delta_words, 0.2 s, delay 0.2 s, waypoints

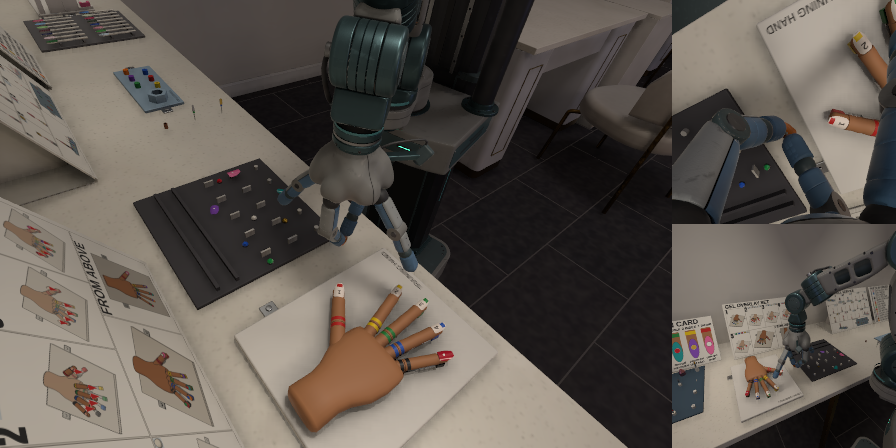R 46 413 400, 0 100 0, -54 0 -84, 3, tips 0 -11 158, 111 0 148, 0 11 158, -112 0 148. Base. Camera 510, 6 70 71, 100 -9 0

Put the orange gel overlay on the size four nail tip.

R right 83 down 5 near 69 cw 17 close 3t500504498i500500500m500494497r500500500 B500500500
